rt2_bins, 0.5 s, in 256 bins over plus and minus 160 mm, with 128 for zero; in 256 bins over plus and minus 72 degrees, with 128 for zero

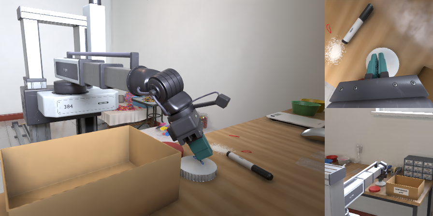R 790 91 51, 43 33 -84, 61 -79 0, 4. Camera 1084 -286 265, -75 62 -23, 63 78 4

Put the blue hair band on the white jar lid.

0 130 129 122 123 135 128 236
